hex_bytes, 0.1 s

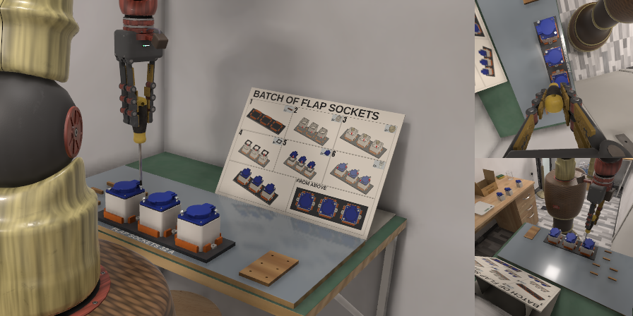R -197 304 1189, 0 100 0, -73 0 -68, 31. Camera 559, 1 31 95, 100 -5 0

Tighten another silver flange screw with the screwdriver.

8008008007F5809A8CD61
